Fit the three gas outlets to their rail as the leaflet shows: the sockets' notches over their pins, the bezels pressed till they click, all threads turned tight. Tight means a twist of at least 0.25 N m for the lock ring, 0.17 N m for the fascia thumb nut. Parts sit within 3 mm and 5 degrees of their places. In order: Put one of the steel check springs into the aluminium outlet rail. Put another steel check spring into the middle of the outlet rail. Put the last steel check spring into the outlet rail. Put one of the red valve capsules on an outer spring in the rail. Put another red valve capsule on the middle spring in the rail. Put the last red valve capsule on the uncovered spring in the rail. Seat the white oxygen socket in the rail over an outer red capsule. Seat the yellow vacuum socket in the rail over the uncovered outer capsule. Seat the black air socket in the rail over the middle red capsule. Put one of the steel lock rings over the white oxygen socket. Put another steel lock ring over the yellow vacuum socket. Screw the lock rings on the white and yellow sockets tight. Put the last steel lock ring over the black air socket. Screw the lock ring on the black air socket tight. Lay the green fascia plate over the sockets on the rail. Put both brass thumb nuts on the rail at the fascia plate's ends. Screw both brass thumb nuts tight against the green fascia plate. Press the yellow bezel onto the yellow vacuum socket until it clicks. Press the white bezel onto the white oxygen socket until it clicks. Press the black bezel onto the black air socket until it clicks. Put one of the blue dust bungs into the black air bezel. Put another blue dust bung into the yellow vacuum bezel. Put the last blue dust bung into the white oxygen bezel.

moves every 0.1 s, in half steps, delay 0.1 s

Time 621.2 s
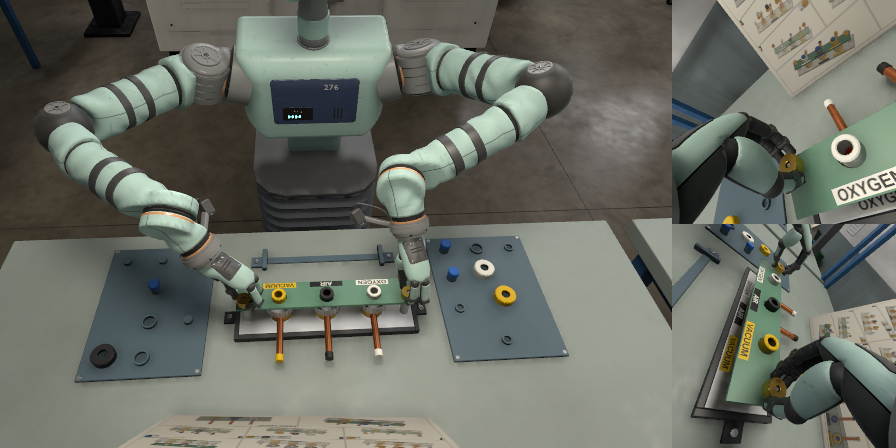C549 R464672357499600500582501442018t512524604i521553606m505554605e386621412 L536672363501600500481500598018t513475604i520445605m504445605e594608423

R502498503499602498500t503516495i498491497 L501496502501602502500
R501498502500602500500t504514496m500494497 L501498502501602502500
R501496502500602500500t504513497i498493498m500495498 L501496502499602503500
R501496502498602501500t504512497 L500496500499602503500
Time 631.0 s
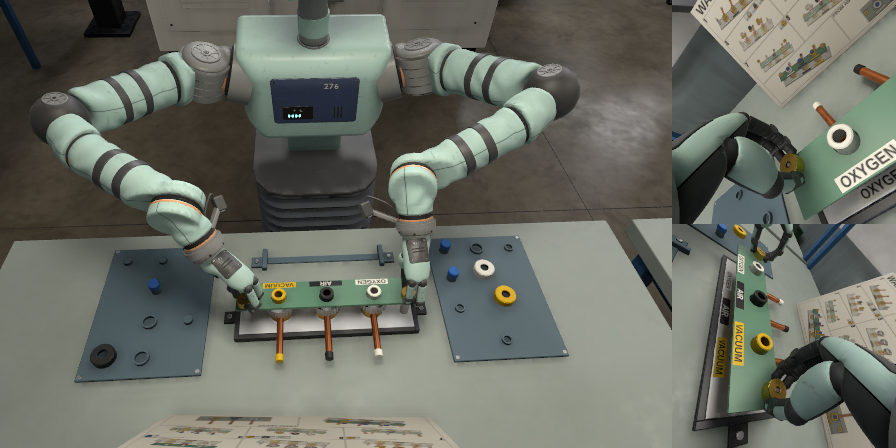C549 R465672357499600501569501428018t511523604i520554605m505554604e387617412 L536673363501600500500500600018t512475604i520445605m506444605e599611427

R502496503498602501500 L501498502499602503500
R502496503498602501500t506514496m500494498e566462467 L499498503499602503500
R502496503498602501500 L500496500501600502500
R502496503499602503500 L500496500501600502500
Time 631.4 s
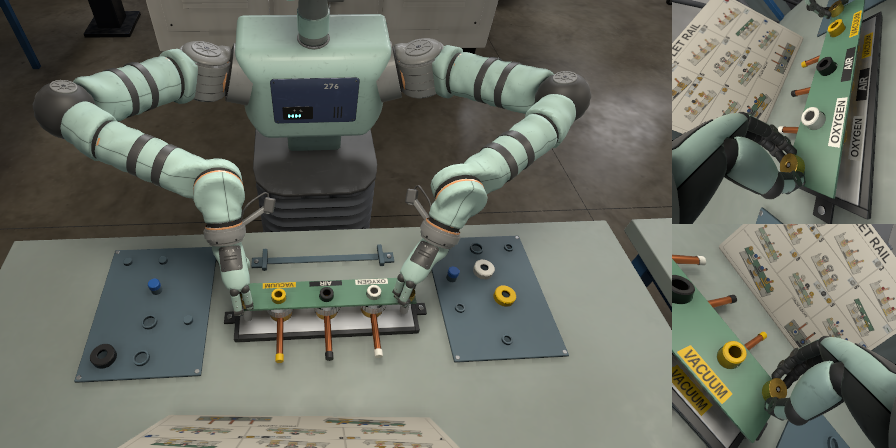C549 R465672358501600501509501400018t511524604i520554605m505555604e394611409 L537673363501600500563500578018t513476604i520446605m506445605e604616430

R501496502499604503500 L498496501501602502500
R503496501499596503500 L497496502501596502500
R504494502499580503500 L497496502501582502500
R502494503499564503500 L497496502501564502500
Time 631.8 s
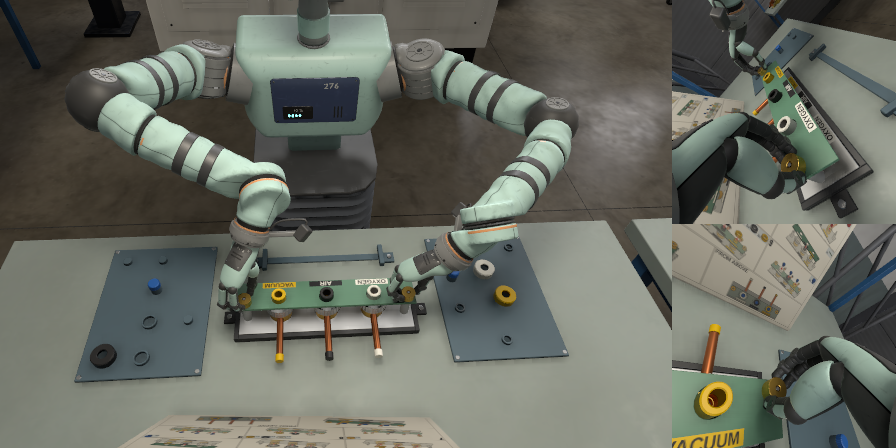C549 R465672357501600500438501421018t512524604i520555605m504555604e413603403 L537673362500600500599500514018t514476604i520446605m506445605e600626424

R501494502501548502500 L496496505500548500500
R501494502501530502500i498491498m500493498 L496496505500530500500
L497496502502514499500
Lt499484495m499506498
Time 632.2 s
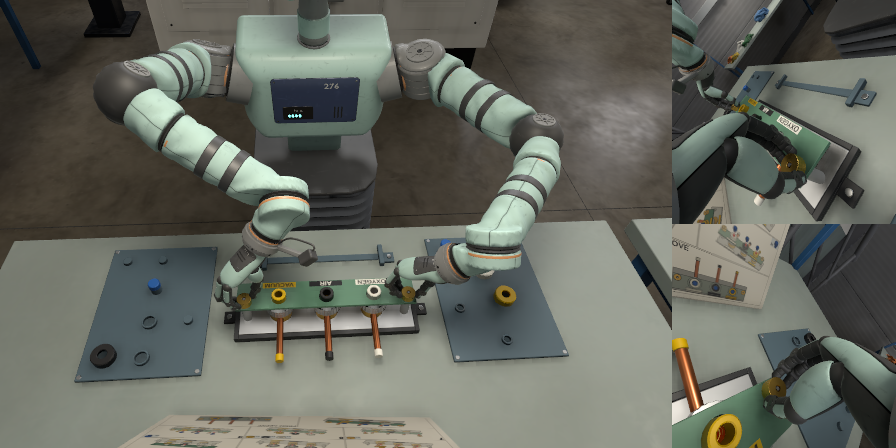C549 R465672358500600500414501450018t513525604i520555605m504555605e424599402 L537673362499600500597501477018t514476604i520446605m506445605e593630418

hold
L498496504
Rt501506499i500495499m500496499 L498496504500498500500t499492498i499504499m500503499
R501496502500498500500t499500500i501500500m500499500 Lt501500500i500501500m501500500
